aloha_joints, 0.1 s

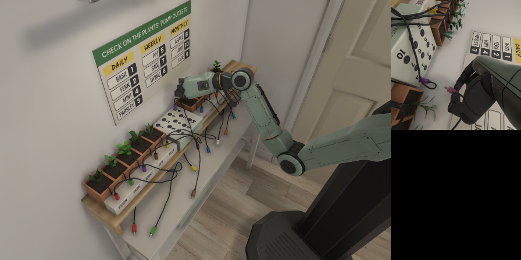R joints 78 26 109 27 -69 -88, 306 -669 265, 0 -88 -47, 100 -5 8, 0, tips 23 42 129, 25 67 131, 8 54 76, -14 52 67. Torso joints 580. Base. Camera 733 48 884, -39 -57 -72, -83 56 0
[1.356, 0.454, 1.903, 0.474, -1.196, -1.540, 0.00, 0.023, 0.042, 0.129, 0.025, 0.067, 0.131, 0.008, 0.054, 0.076, -0.014, 0.052, 0.067, 0.580, 0.000, 0.000, 0.000]

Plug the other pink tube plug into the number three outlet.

[1.283, 0.394, 1.817, 0.475, -0.941, -1.687, 0.00, 0.026, 0.060, 0.119, 0.029, 0.050, 0.120, 0.008, 0.054, 0.076, -0.014, 0.052, 0.067, 0.580, 0.000, 0.000, 0.000]
